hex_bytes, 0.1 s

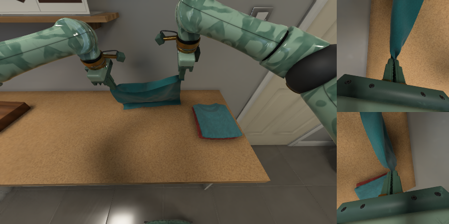R 54 222 430, -2 94 34, 0 -34 94, 3. L -244 273 425, 0 94 33, 1 33 -94, 3. Base. Head 0 46. Camera 1266, 0 72 70, 100 0 0

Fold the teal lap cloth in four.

7F875F85383A807803F8880289B8587C17FF7FFF77800800800800800
